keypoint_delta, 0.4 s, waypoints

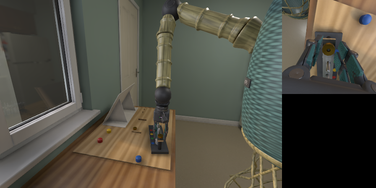R 113 437 684, -1 100 0, -97 0 25, 40. Base. Camera 563, 0 28 96, 100 -1 0

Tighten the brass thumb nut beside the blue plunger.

R499499500463499514539500486 B500500500
